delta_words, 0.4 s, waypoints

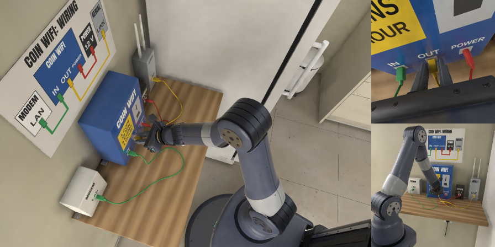R -145 931 448, -73 65 22, 29 0 96, 21. Camera 988, 3 87 49, 100 -4 0

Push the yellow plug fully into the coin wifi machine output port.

R near 1 close 21
